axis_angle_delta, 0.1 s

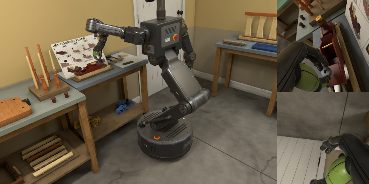R 181 -362 434, 81 -59 4, 15 13 -98, 70, tips 15 5 124, 24 89 125, 6 90 126, -10 40 66, -22 39 60. L 449 309 879, -1 1 -100, 22 -98 -1, 17, tips 15 -31 124, 24 -63 125, 6 -62 125, -10 -43 56, -22 -42 51. Base. Camera -1033 1173 1443, 67 -57 -48, -68 -73 -7

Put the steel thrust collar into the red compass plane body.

right position: 0.0 0.0 0.0; gripper: 7.0; thumb: 0.0 0.0 0.0; index: 0.0 0.0 0.0; middle: 0.0 0.0 0.0; ring: 0.0 0.0 0.0; little: 0.0 0.0 0.0
left position: 0.0 0.0 -0.2; gripper: 0.2; thumb: 0.1 -1.2 -0.3; index: -0.1 0.5 -0.1; middle: 0.0 0.6 -0.2; ring: -0.1 0.0 0.0; little: 0.1 0.1 0.1
